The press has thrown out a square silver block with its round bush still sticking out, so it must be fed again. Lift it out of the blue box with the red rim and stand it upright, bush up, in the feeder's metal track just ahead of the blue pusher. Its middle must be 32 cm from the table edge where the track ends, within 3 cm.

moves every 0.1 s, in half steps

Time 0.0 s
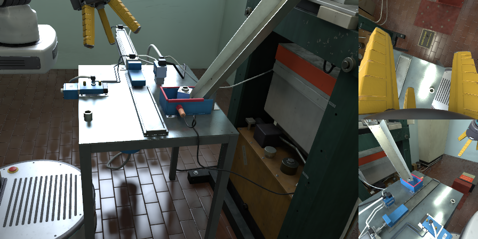C529 R462556449541587471432508427101e395461496

hold
R502500501499502497500
R504502502496504491500
R510504512496508482500
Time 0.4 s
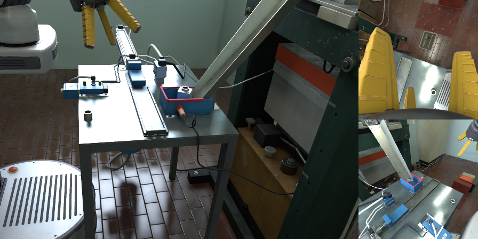C529 R462556449544584469432510428101e395460496

R517508520497512471500
R527516531501514467500
R534524544505512467500
R541530556513508475500
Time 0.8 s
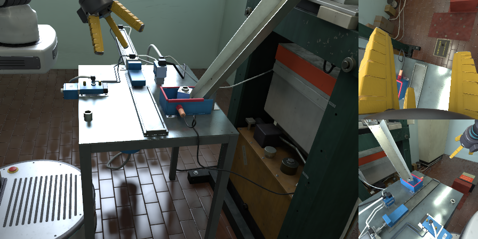C529 R468560456559573466429527435101e398461496

R546534568519506485500
R553536574525504495500
R553538576529506501500
R551538577530506506500
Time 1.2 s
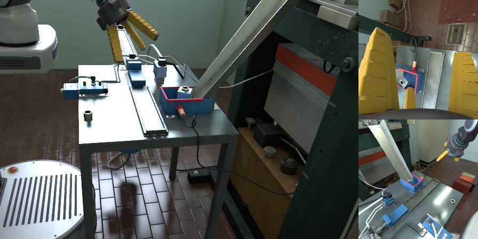C529 R478568471560576477427541445101e407465497

R550538579529506510500
R550538579526506511500
R549540581525508513464
R547540580524510514500
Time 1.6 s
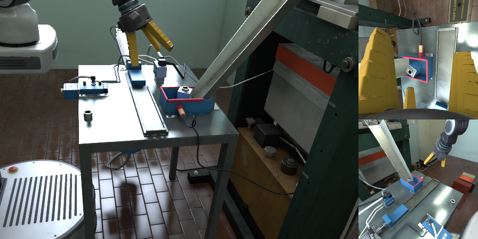C529 R488576487552585489421543457101e418470501

R548540578522512513500
R547542575520514514500
R547544575519514516500
R546544573517516515500
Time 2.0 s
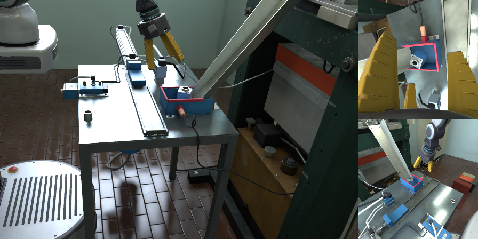C529 R498585502541591497412539472084e429478506

R545546570516518517500
R542546564513520518500
R540548558512522517500
R534546548512526517500
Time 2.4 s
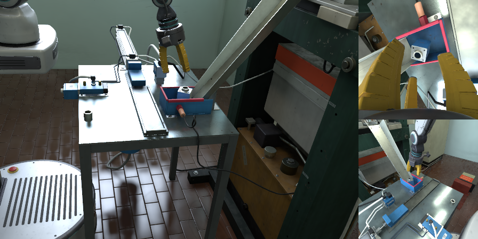C529 R507595515529596501405529490065e441489512

R530542538510528516500
R525536526507530517500
R518532518507532517500
R511526510504532518500
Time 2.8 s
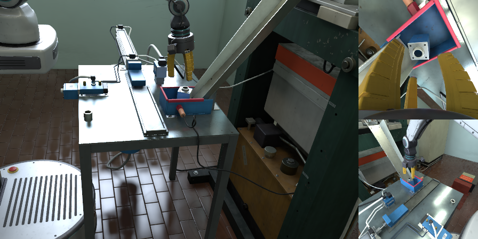C529 R512603520516599501402516514065e448502515

R507518504503530517500
R504510500502522514500
R502506501501514512500
R500502500501506507500
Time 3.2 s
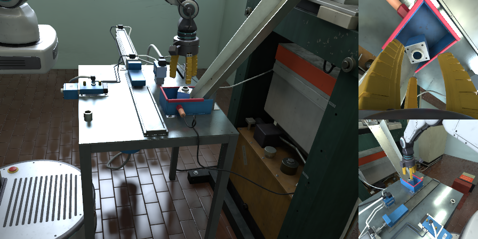C529 R513605520506600500404505529065e452510516

hold
R499498497500500500500
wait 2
R500500500
R500500500500500500477
R504506502500498500500
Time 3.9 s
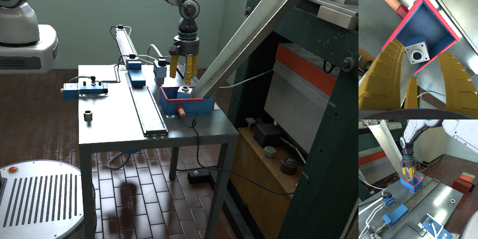C529 R513605520505600500404505529065e452511516

R505512503499496502500
R507522504500494504500
R509528505499494506500
R507532504499494506500
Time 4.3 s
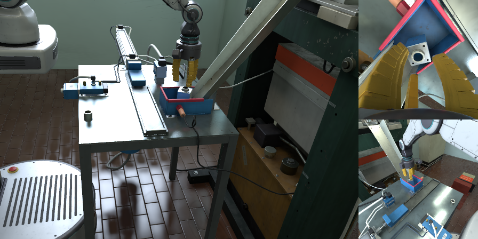C529 R515609521502600500403502525045e455517517

R504532502500496504500
R500526500
R500516500
R500508500
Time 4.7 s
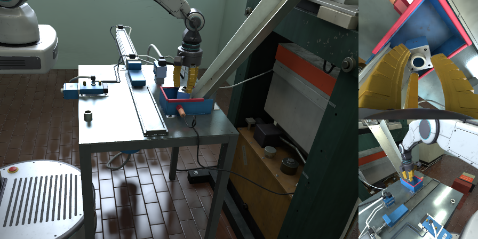C529 R515615521500600500403500523044e456524517

hold
hold
R498498499500500500469
hold
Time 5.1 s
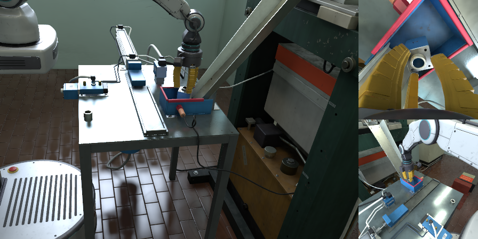C529 R515615521500600500403500523044e456524517

hold
hold
hold
hold
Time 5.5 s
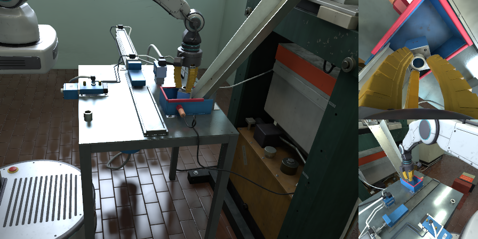C529 R515615521500600500403500523027e456524517

hold
hold
hold
hold
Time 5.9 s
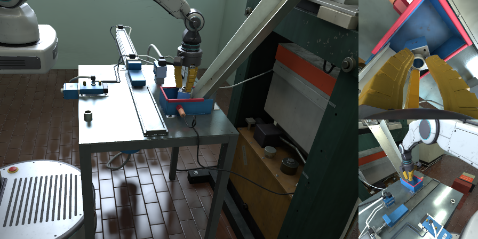C529 R515615521500600500403500523024e456524517

hold
R496502498500500500492
R493502496
R488502494500502500500
R484502492500504500500
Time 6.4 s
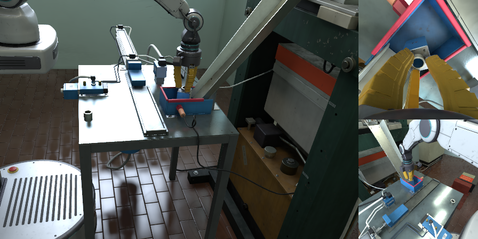C529 R514615521501600500403501524024e456522517

R486502493
R487502495499502502540
R493502496499502502540
R496502498500500500540
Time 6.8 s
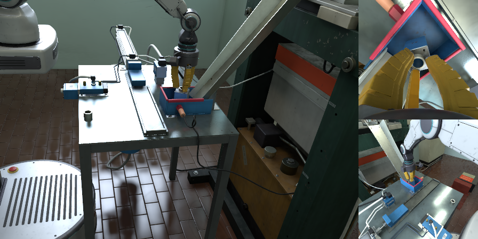C529 R512615520500600500403500526023e455519516

R498502499500500500540
R498502499500500500540
R500500500500500500534
hold
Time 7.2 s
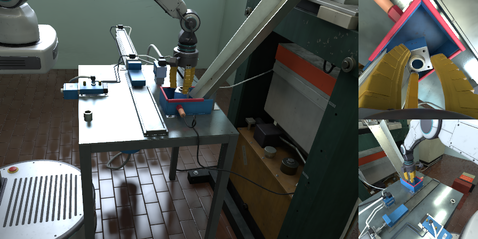C529 R512615520500600500403500526047e455519516

hold
hold
hold
hold
hold
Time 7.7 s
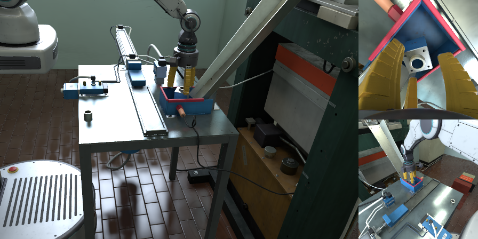C529 R512615520500600500403500526066e455520516

R504498497501500494500
R509498496501502489500
R509502496
R505506498
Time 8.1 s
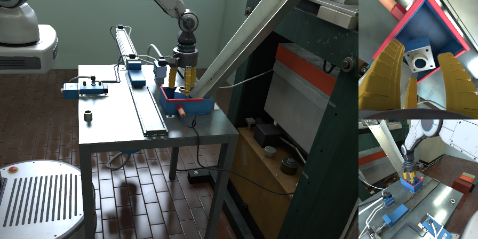C529 R513615519505600500404505527066e455518516

R500510500
R500510500
R500514500
R500516500501500498495
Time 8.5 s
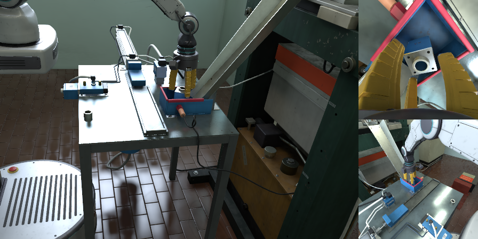C529 R513618520505600500404505527066e455520516

R500520500
R502518501
R503510499
hold
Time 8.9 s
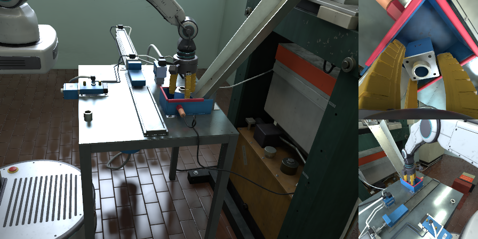C529 R514622520505600500404505527062e456523516

R498500499
R498500499500500500478
hold
hold
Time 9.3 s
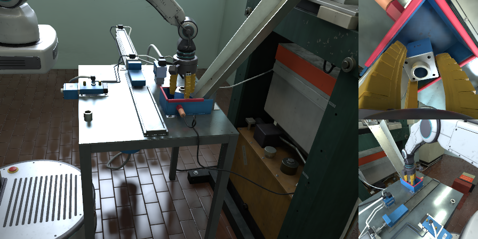C529 R514622520505600500404505527056e456523516

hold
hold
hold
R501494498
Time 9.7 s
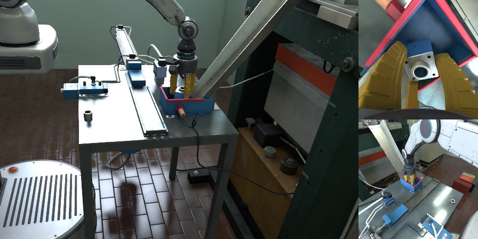C529 R514621520505600500404505527055e456523516

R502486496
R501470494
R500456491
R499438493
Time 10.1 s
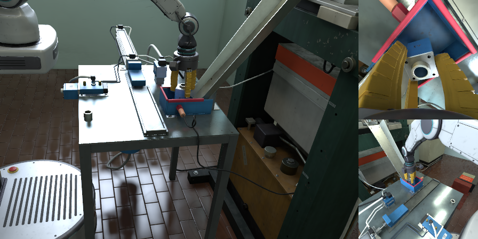C529 R514617519505600500404505527057e455519515

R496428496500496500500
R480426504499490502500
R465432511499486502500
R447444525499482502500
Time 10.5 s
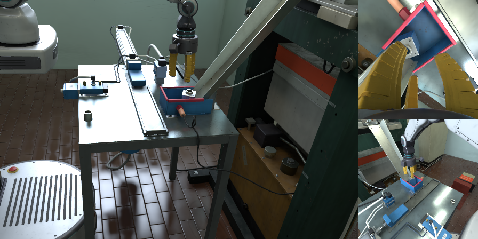C529 R510601519506600500402505521054e450506516

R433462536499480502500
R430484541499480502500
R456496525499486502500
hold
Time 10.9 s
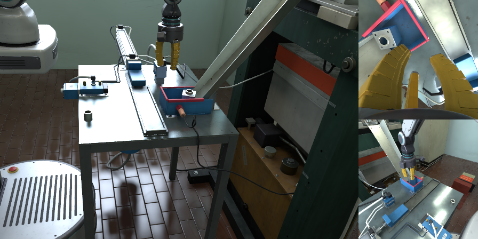C529 R498597526505600501400505508041e444494520

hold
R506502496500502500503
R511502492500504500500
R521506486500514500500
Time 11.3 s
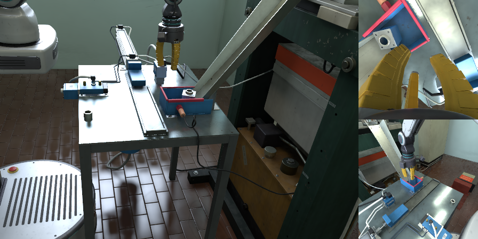C529 R499597526505600500400505508041e444495519

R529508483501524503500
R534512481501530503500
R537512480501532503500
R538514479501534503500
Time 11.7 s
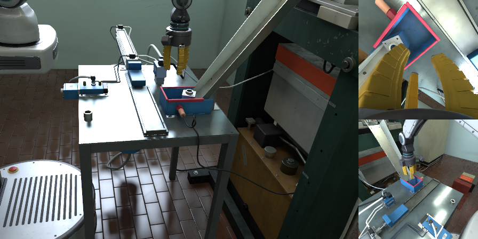C529 R506599522503600500404503528045e448502517

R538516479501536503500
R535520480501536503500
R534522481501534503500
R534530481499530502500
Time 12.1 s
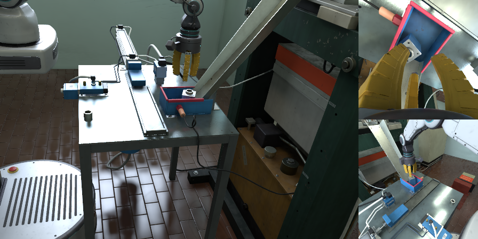C529 R514603518500600500415500552045e454514515

R531538482500524500500
R520546488500514500500
R510546494
R504536497
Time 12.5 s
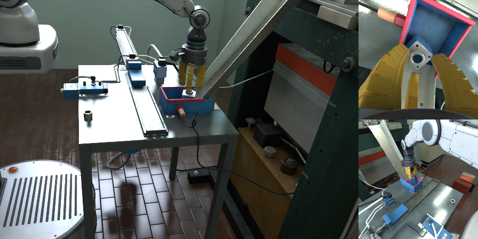C529 R518612515499600500421499562045e457527513

R503522499
R501510498
hold
hold
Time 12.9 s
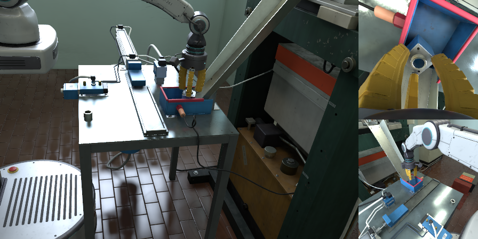C529 R519615515500600500421500562045e457529513

R500498500500500500468
hold
hold
hold
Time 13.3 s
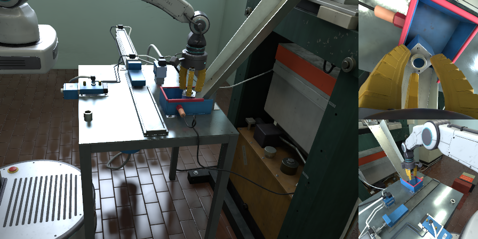C529 R519615515500600500421500562038e457529513

hold
hold
hold
hold
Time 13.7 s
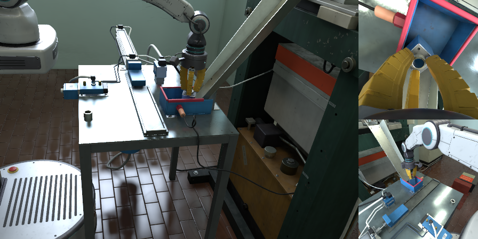C529 R519615515500600500421500562024e457529513

hold
hold
R495502502500496500500
R492502503500492500492
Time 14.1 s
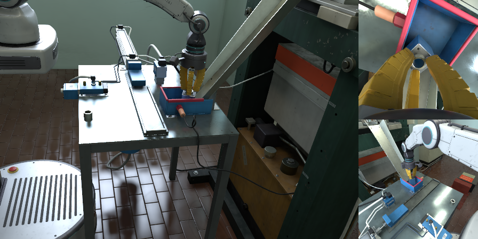C529 R518615515500600500420500560024e457529513

R487502504500484500500
R484502505500476500500
R483502507500470500500
R483502507500468500500
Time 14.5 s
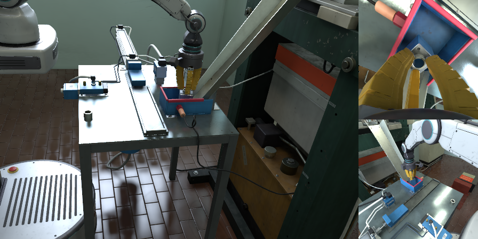C529 R516615517500600500411500545024e456524514

R483502507500470500500
R484502505500472500500
R485502504499480502500
R489502504499488502540
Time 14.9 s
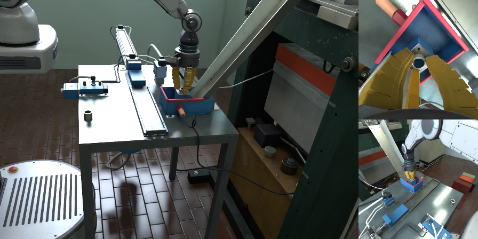C529 R513615518500600500404500529024e455520515

R493502501500494500540
R496502500500498500540
R498502499500500500540
R500502500500502500540
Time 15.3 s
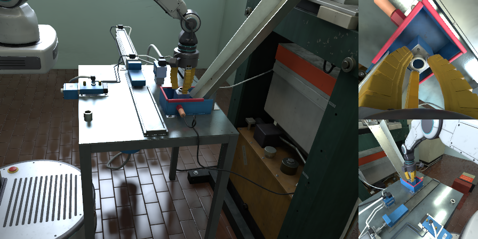C529 R512615518500600500404500527036e455520515

R501498498500502500533
hold
hold
R500500500
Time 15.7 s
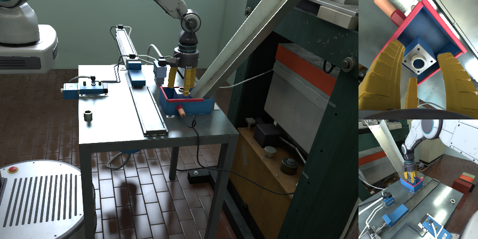C529 R512615518500600500404500528065e455520515

hold
hold
hold
R498498504501498494500
R498500508501498489500
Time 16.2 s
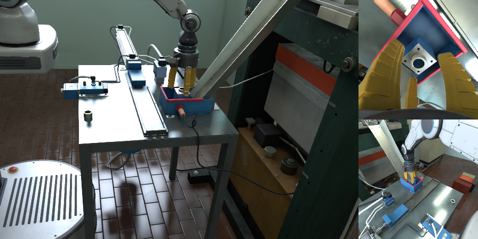C529 R512615519502600500404502527066e455519515

R496502507
R499506502
R500508500
R500510500
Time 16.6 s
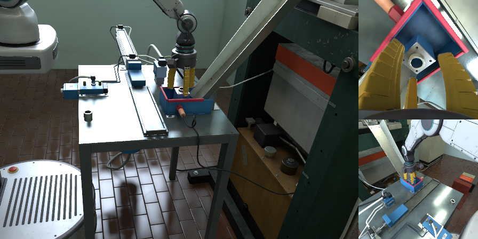C529 R512617519505600500404504527066e455518516

R500514500
R500518500501500498495
R500518500
R500518500
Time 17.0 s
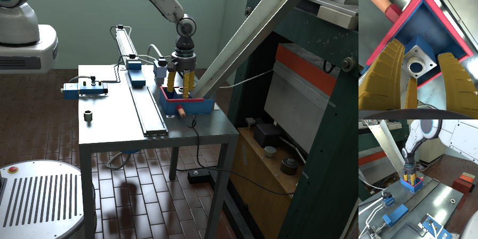C529 R512620520505600500404505527066e455520516

R500512500
hold
hold
R500498500500498500479
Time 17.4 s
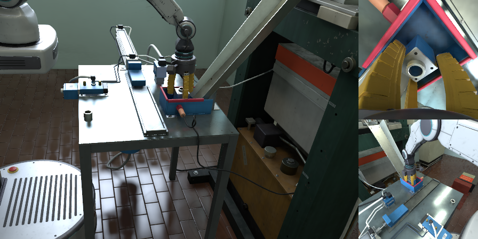C529 R512622520505600500404505527062e456521516

hold
R501500498500500500500
hold
hold
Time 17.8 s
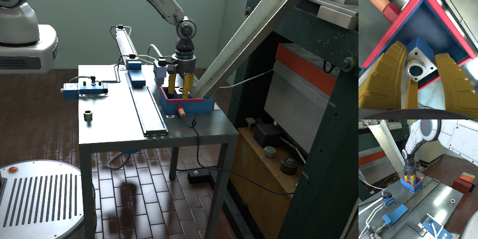C529 R512621520505600500404505526056e456521516

hold
R500494500
R500486500
R500470500
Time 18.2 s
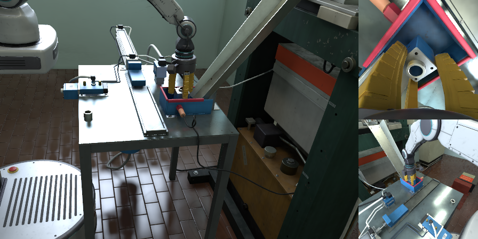C529 R512621520505600500404505526056e455520516

R498456499
R497440501500502500500
R495430502
R482422509500504500500
